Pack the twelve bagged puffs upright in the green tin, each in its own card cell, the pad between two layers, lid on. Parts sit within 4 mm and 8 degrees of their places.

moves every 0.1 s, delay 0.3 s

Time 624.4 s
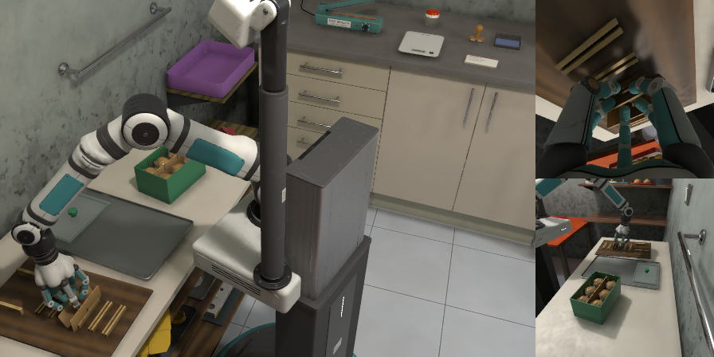C538 R370796494520598494594479475032t500476647i522493646m514519647r486519647l477493647e434668512

R503498500t500509500i491503500m494492500r506492500l509503500
R504498500t500510500i490503500m496495500r504495500l510503500
Rt500505500i495502500m496495499r504494499l506502500
R503499500i498501499m498498499r502497499l502501499
Rt500502498i495502496m496494496r504494496l505502496
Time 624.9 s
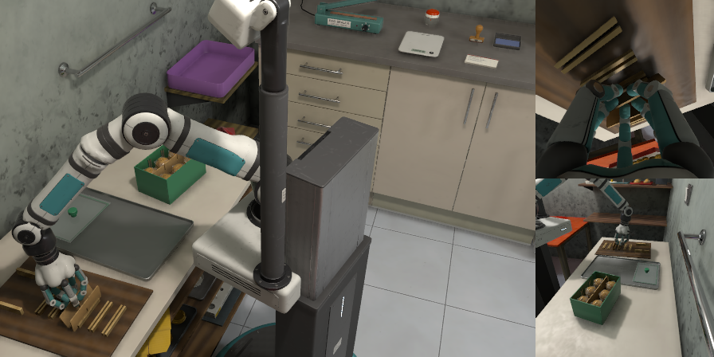C538 R370795494520598494594479475016t500485647i515495647m510513648r491513648l485495647e434668512

Rt500505496i491503493m493491493r506491493l510504493
Rt500506495i489504493m492489492r508489492l512504492
Rt500503499i493503497m495494496r505493496l507503496
Rt500499501i498502500m498498499r502497499l502502499
Ri498502499
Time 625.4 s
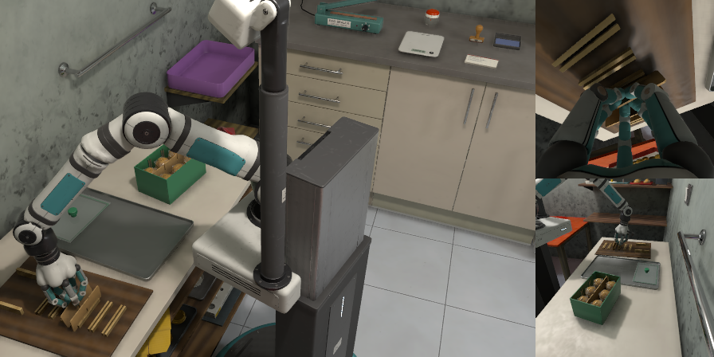C538 R371795494520598494594479475008t500489645i512495645m508510646r493510646l488495646e435667512

R500496500m498497498r502497498
R499490501
R498481501
R496472502
R497465508501503500500
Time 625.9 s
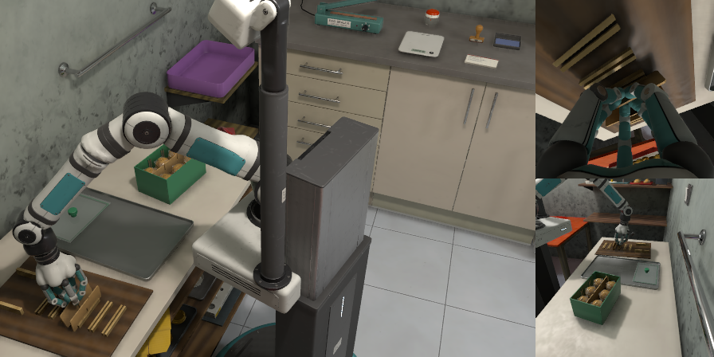C538 R370794494520598494594479475010t500488646i512495646m508511646r492510646l488495646e435667512

R502462518502508501500
R508463528503512502500
R512467535504515502500
R514472539504517501500
R515476540504518501500
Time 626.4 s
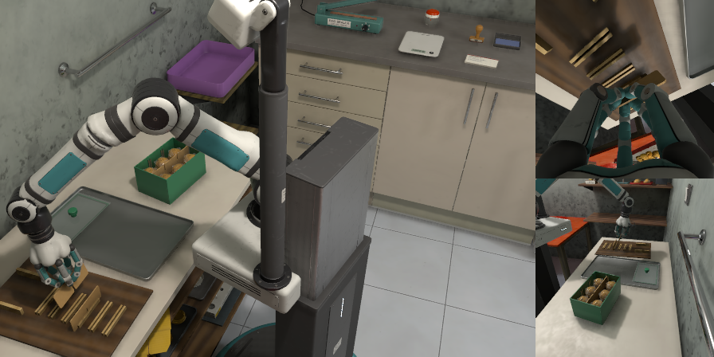C538 R370777501518598495592481464010t500488646i512495646m508511646r492510646l488495646e443657516

R515480541503518501500
R515484543503517501500
R516488545503517501500
R517491545504517501500
R517494546504517501500
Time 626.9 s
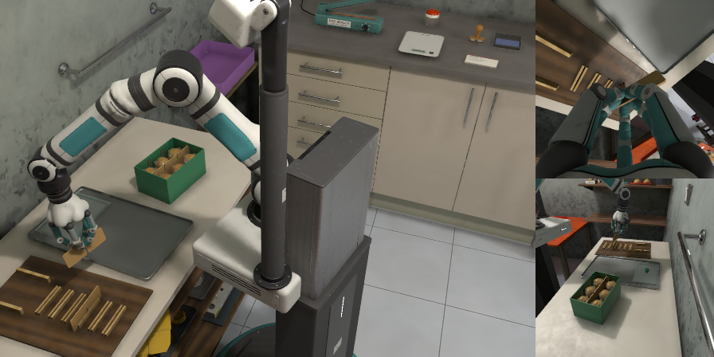C538 R377766521514599495577486438010t500488646i512495646m508511646r492510646l488495646e452648523

R517497547503518502500
R517499548503518502500
R517499548503517501500
R517499548502517501500
R517499548502518501500
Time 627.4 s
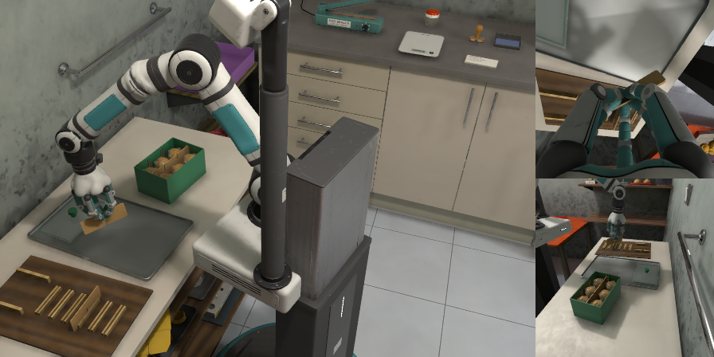C538 R387763548510599497550492414010t500488646i512495646m508511646r492510646l488495646e463642533

R518499548503518501500
R518499548503517501500
R517499548502517502500
R517499548502518502500
R517499548502518502500
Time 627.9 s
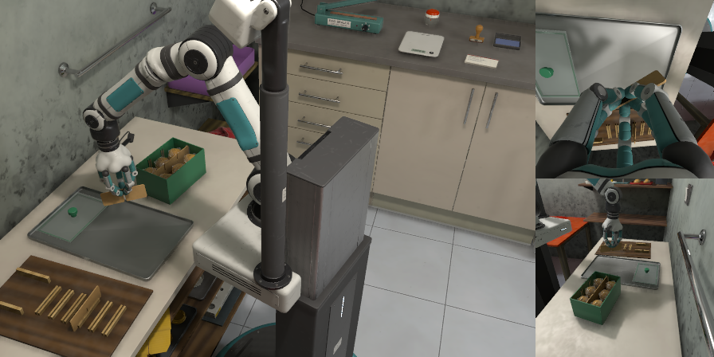C538 R395763571508600498523496403010t500488646i512495646m508511646r492510646l488495646e466641540

R517499548502517501500
R517499548502517501500
R517499548502518501500
R518499548501518502500
R518499548501517502500
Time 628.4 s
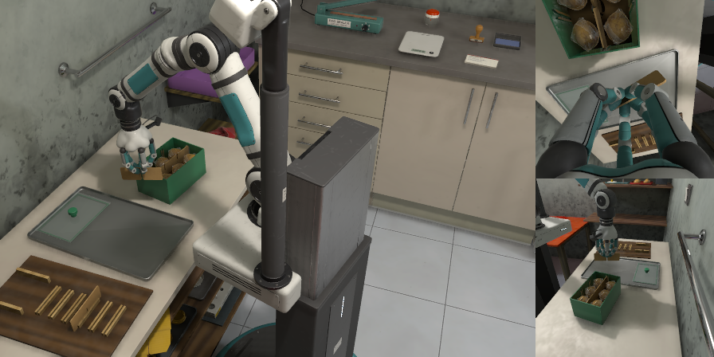C538 R405763600504600499487499401010t500488646i512495646m508511646r492510646l488495646e470642551

R516502543501517502500
R513507536501516501500
R509511525501513501500
R505512512501509500500
R502508503501505500500
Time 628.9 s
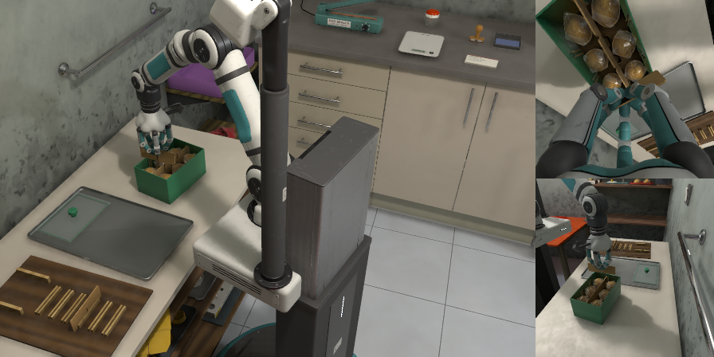C538 R413763622500600499459499409010t500488646i512495646m508511646r492510646l488495646e471645559

R501503500501502500500
hold
hold
R501499500
hold
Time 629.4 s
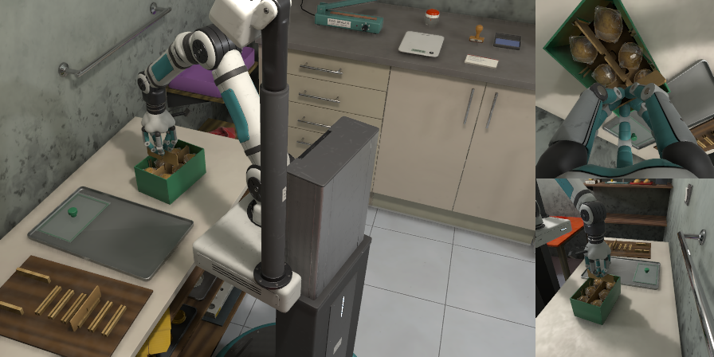C538 R414768627500600500448500414010t500488646i512495646m508511646r492510646l488495646e470648564

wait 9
R501500500
R501502500501500500500
R501505499502499500500
R501507499502499500500
R501508500
R501508500
R501508500
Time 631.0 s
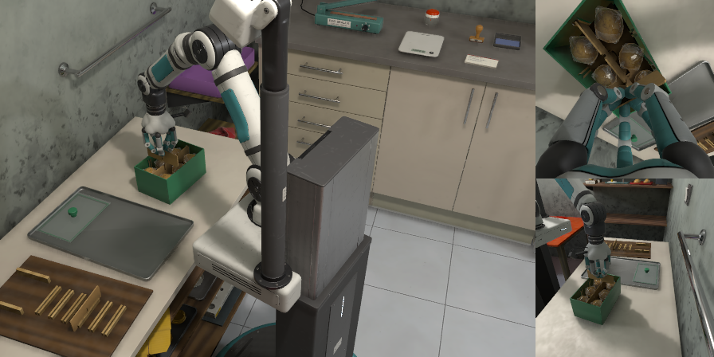C538 R414769627500600502449502414010t500488646i512495646m508511646r492510646l488495646e470648564

R501507499
R501507499
hold
hold
hold
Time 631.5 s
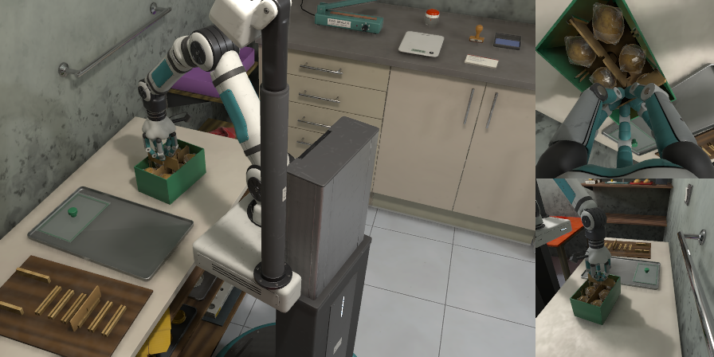C538 R414774627500600502449502414010t500488646i512495646m508511646r492510646l488495646e469649565

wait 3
R501504500
R501508500
R502510500
R502511499
R502508499
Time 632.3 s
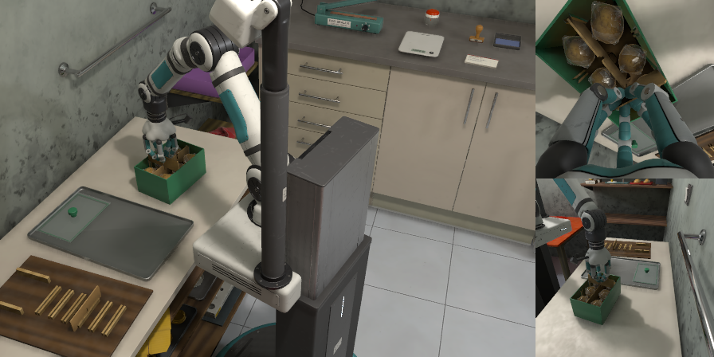C538 R414775627500600503449502414009t500488646i512495645m508510646r493510646l488495646e468650566

R501505499
hold
hold
hold
hold
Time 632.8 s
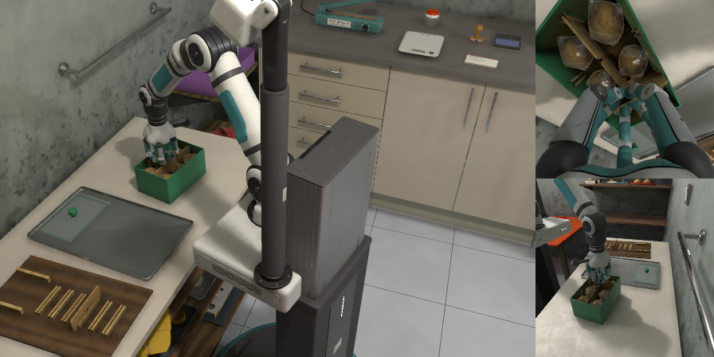C538 R414778627500600503449502414009t500488646i512495645m508510645r493510646l488495646e467651567

hold
R501499500
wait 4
R501499500
hold
hold
hold
Ri498502499m498498499
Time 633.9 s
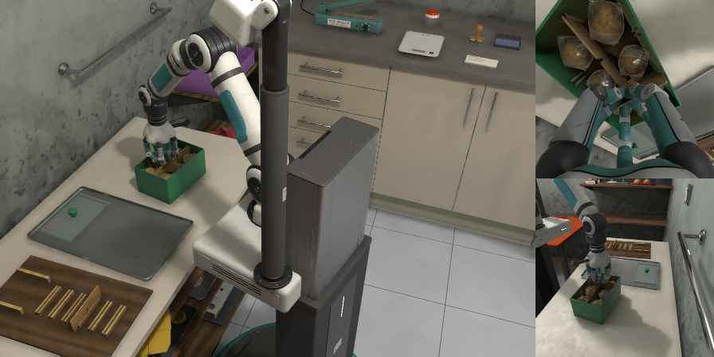C538 R414778627500600502449502414010t500488646i512495646m508510646r493510646l488495646e467651567

Rt500497500i501501500m500501500r500501499l499501499
Rt500493501i506499501m503505501r497505500l494500500
Rt500492501i508499501m504506501r495506501l492499501
Ri508499501m505506501r495505501l492499501
Ri504499500m503503500l496499500
Rm501501500r499501500l499500500
hold
R501500500
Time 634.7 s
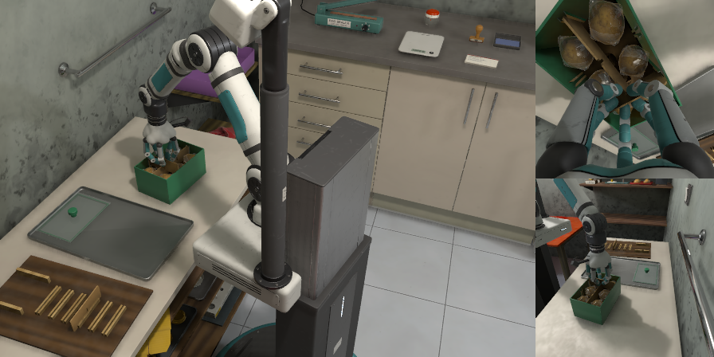C538 R414778627500600502449502414025t500480646i520494646m512517647r488516647l480494646e467651567

R502502499
R502502499
R502501500
R502498501
R502492501
R501487501
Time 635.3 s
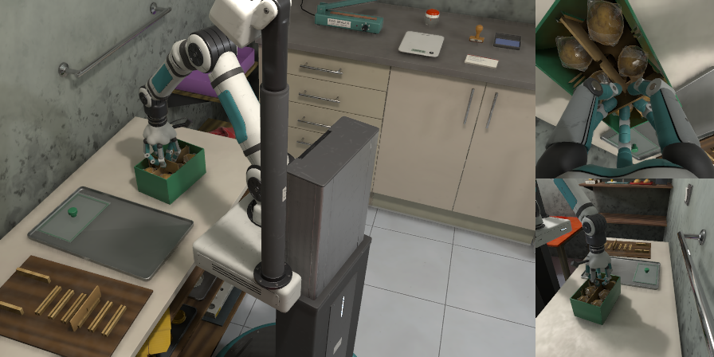C538 R414779627500600502449502414026t500479647i520493646m512517647r487517647l480494646e467651567

R501485500
R501487500
hold
hold
hold
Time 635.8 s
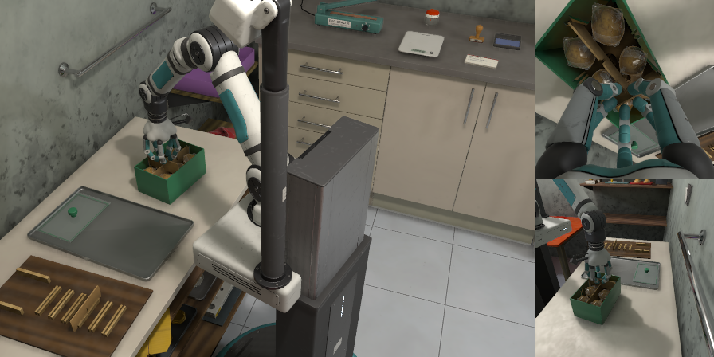C538 R415774627500600502449502414026t500479647i520493646m512517647r487517647l480494646e469649565

hold
R503500504499501500500
R506501508498501500500
R505504507498500501500
R502507502499500501500
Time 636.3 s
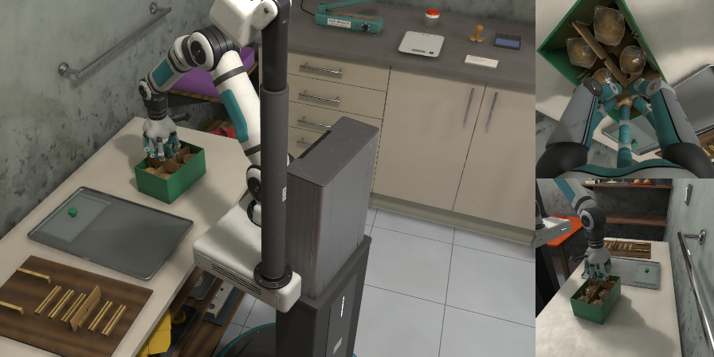C538 R415773627500600502449502414026t500479647i520493646m512517647r487517647l480494646e469649565

R501509499
R501511499
R502511500r499502501
R503514500
R502513500r497504503
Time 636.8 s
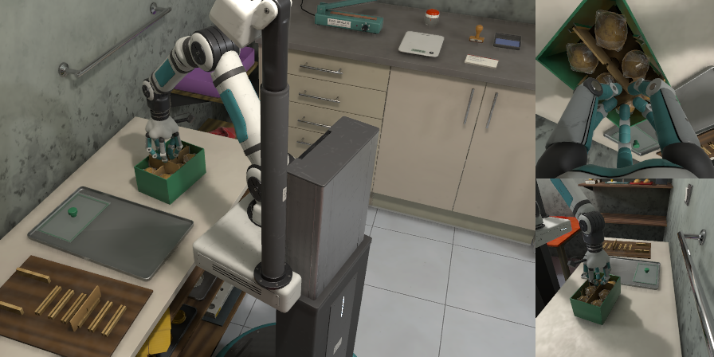C538 R416775630499600500448500414025t500479647i520493646m512517647r489515645l480494646e469651568

R502512499r496504504
Rm500498499r495504504
Rm501497499r495504504
R503503500
R503502500t500498501m501496499r494505504
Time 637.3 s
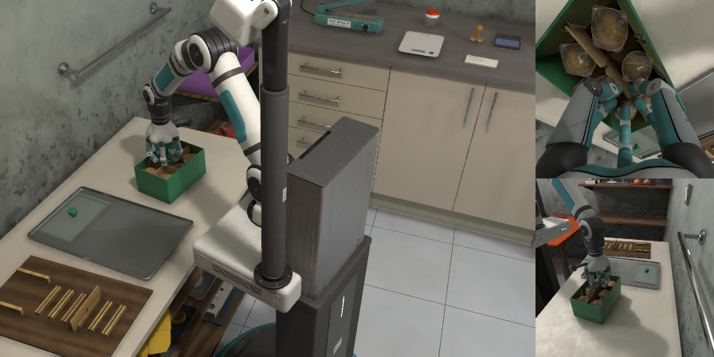C538 R416780630499600500448499415025t500480646i520493646m512519647r490516645l480494646e467653569

Rr493505504
R502502499m501495499r493505504
Rt500498501r493505505
Rm501494499r493506505
R502501500t500496500i502500500m502496498r491508504l498499500
R502498500t500496500i503499500m503497498r490510504l497499500
R502493500t500498500r489510504
R501489500r492509503
R501487500500501500500t500501500m500501500r501500499
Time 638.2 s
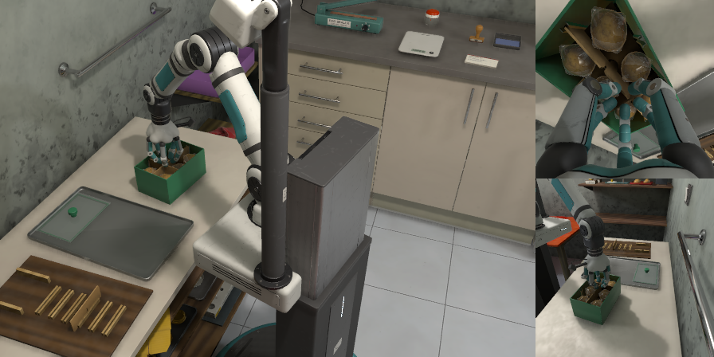C538 R416779629499600500448499415029t500477647i521493646m513519647r488516646l479493646e468653569

R500487498500502500500m499503501r506496497
R500489494500503500500r506495497
R497490482500507500500
R493491469500510500500r502498499
R490494457500512500500
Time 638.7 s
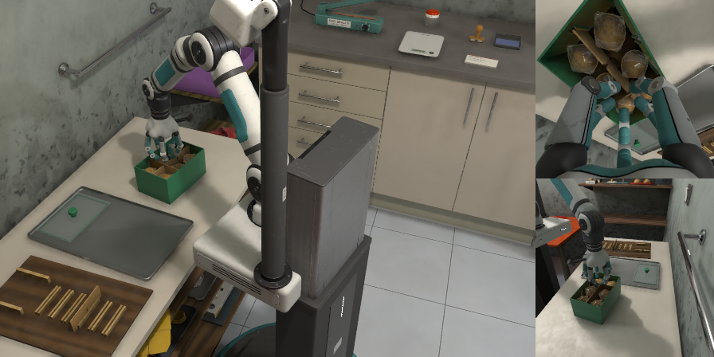C538 R416774629500600500446500416034t500476647i523492646m515518646r483522648l477493646e469650567

R489497450500513500500
R489499447500514500500
R489499448500514500500
R489499448499513500500
R489499448499513500500
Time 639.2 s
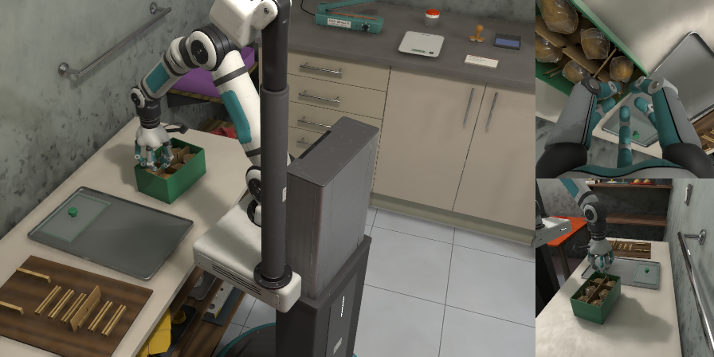C538 R410771606500600501428500430032t500476647i523492646m514519646r486520647l477493646e470644555

R489499449499514500500
R489500449499514500500
R489500448499514500500
R490499448500513500500
R489499449500513501500
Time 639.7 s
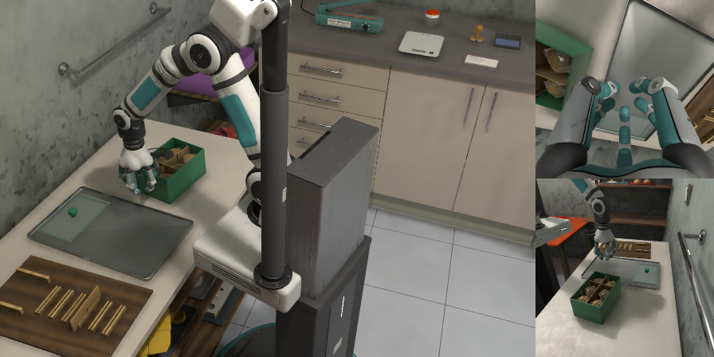C538 R404771581500600500414500448032t500476647i523492646m514519646r486520647l477493646e470640545

R489499449499514501500
R489499449499514500500
R489499448499513500500
R489499448499513500500
R490499449499514501500
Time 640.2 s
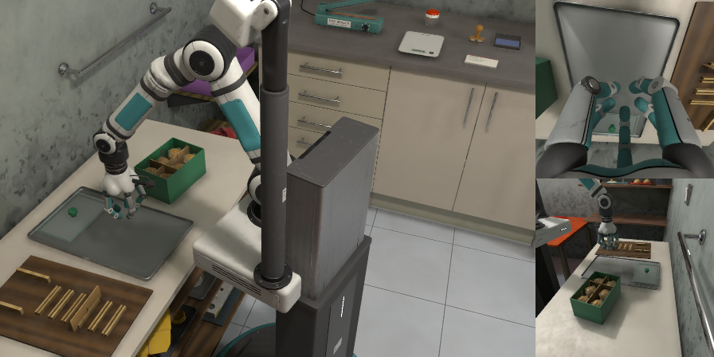C538 R396771550500600501403500474032t500476647i523492646m514519646r486520647l477493646e469639533

R489500449499514501500
R489502449499514500500
R489506449499514500500
R490510450500514500500
R490515451500514501500
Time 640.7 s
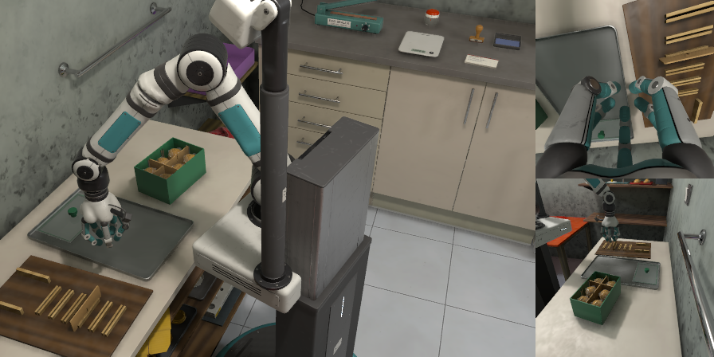C538 R390771525500600500400500496032t500476647i523492646m514519646r486520647l477493646e466640525

R490520454499514501500
R491524458499513500500
R493524464499512500500
R495519474499509501500
R497512485499506501500
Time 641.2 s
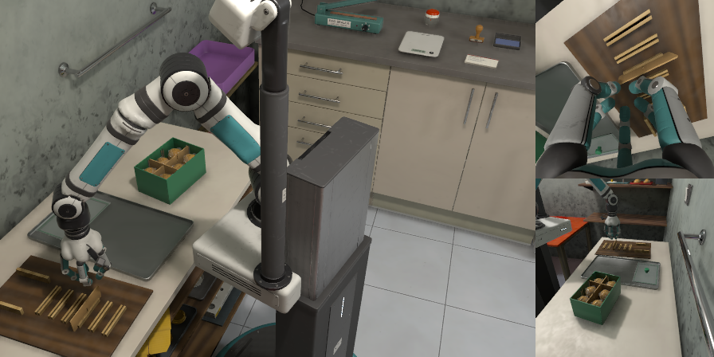C538 R383781496501600501403500525032t500476647i523492646m514519646r486520647l477493646e454648513

R499505494
R501500498
hold
hold
hold
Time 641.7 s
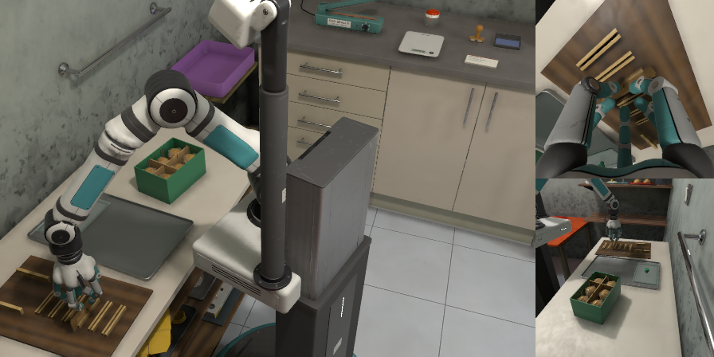C538 R381787488500600500406500534032t500476647i523492646m514519646r486520647l477493646e450652508

R502504502
R503509503
R503512503
R502512502
R501511501
R501509500
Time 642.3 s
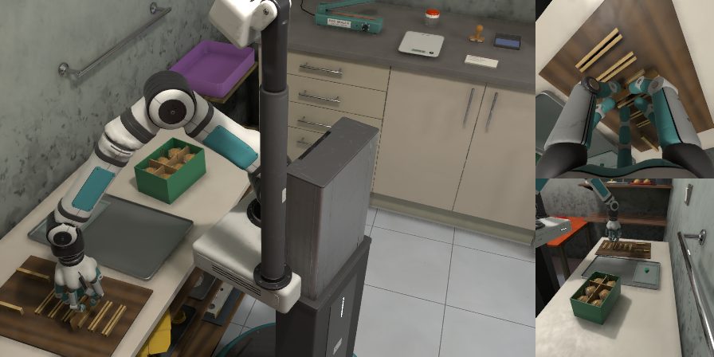C538 R381791489500600500406500534032t500476647i523492646m514519646r486520647l477493646e448653508

R501505500
hold
hold
hold
Rt500504500i498501500m498498500r502497500l503501500
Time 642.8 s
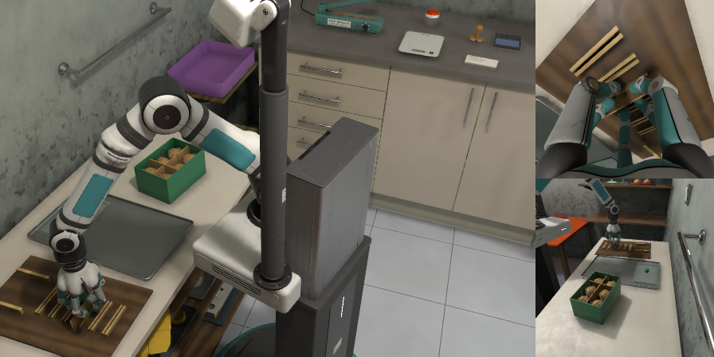C538 R381795489500600500406500534032t500476647i523492646m514519646r486520647l477493646e446655508

R500499501t500507500i494502500m496495500r504494500l506502500
R499499501t500510500i491503500m494492500r506492500l509503500
Rt500506500i489503500m493491500r506491500l510503500
Rt500506500i495502500m497496500r503495500l505502500
Ri495502500l505502500
R501499500t500503498i496502497m497496497r503496497l504502497
Rt500504496i492503494m494492494r506492494l509503494
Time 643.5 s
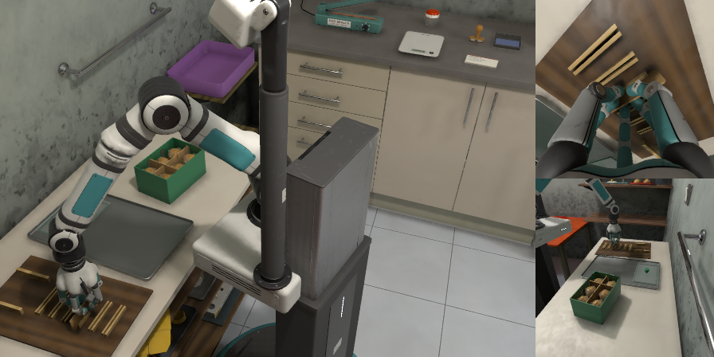C538 R381795489500600500406500534013t500486647i515495647m509512648r491512648l485495647e446656508

R501498500t500501500i496502499m497497499r502497499l504502499
R501492500m498497500r502497500
R501485501i496503500m497497500
R501474501i495503499r503496498l505503498
R502466503501499500500i495504498m497496498
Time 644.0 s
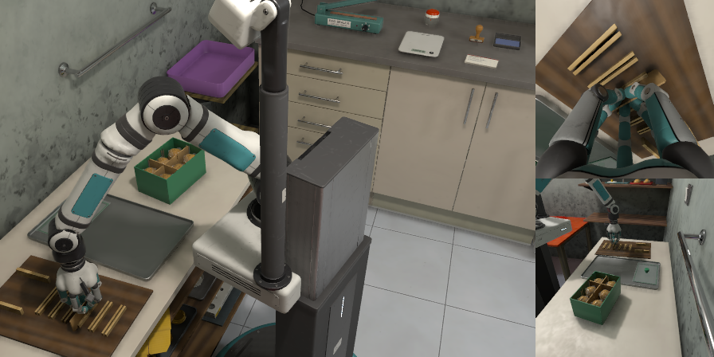C538 R380795489500600500406500534009t500489645i513495646m508510646r492511647l487495647e446656508

R505461514501495500500i494504497m497495497r503495497l506504497
R509461527500491500500m496495497r504495497
R511464538500489500500l506504497
R512469543500488500500i493505496m496495497l507504496
R513475547500487499500m496494496r504494496l507505495
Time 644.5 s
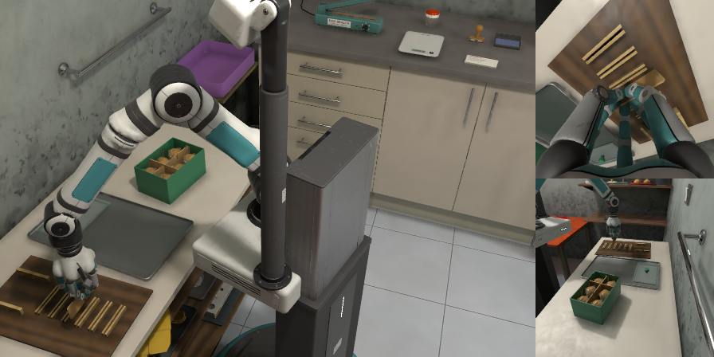C538 R382779493500600500404500529009t500489647i513495648m508511648r492511648l487495648e457646513

R514479549500486499500i492505495m495494496l508505495
R514484550500487500500r505494496
R514488551501487500500m495493495r505493495l508505495
R515493553501487500500i492505495l508506495
R515497553501487500500i492506494l509506495
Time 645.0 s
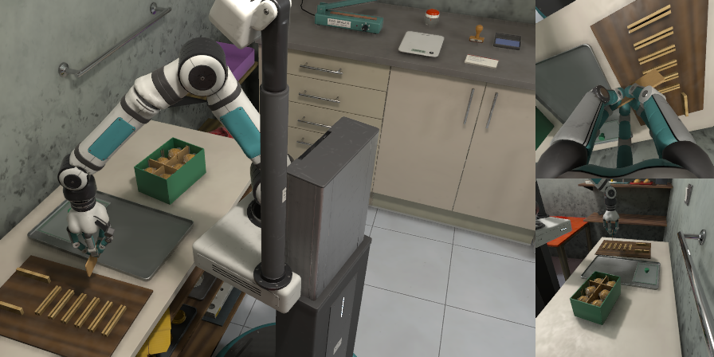C538 R388765518500600499400500506009t500489647i512495648m507510648r492510648l488495648e469638523

R514498553501487500500i491506494m495493495r505493495l509506494
R514499553501487500500i491506494m495492495
R515499553501487500500m494492495r506492495
R515499553501487500500i491507494l510507494
R515499553500487500500i490507494
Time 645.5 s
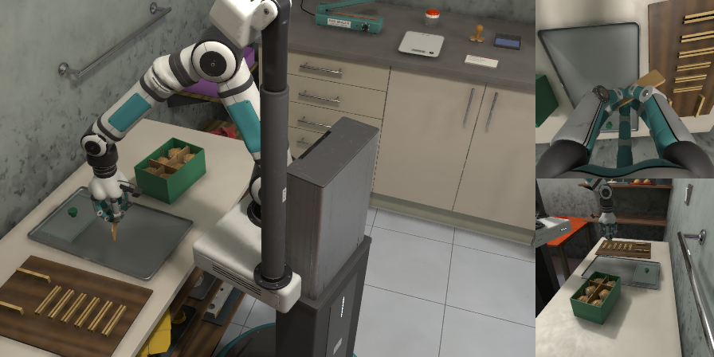C538 R395762543500600500401500484008t500489647i512495647m507510647r493510647l488495648e474636530

R514499553500488500500r506491495
R514499553501488500500i490507493m494491494l510507493
R515500553501487500500r506491494l511507493
R515500553501487500500i489507493m493490494
R515499553501487500500i489508493r506490494l511508493
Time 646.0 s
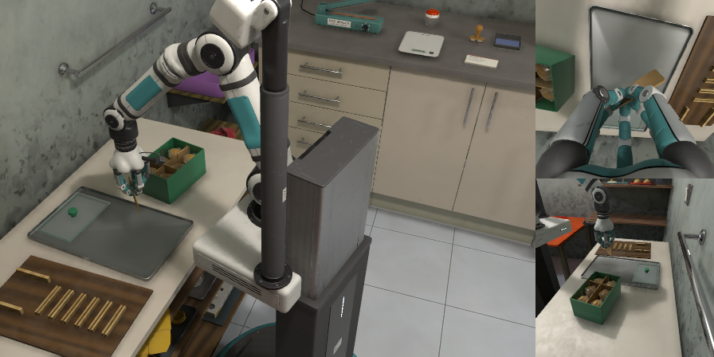C538 R404762574500600499409499459008t500489647i512496647m507510647r493510647l488496647e476637540

R515499552501487500500
R515499553501487500500m493490493r507490493
R515499553501488500500i488508492l512508492
R515499553501488500500
R515499552501487500500m493490493
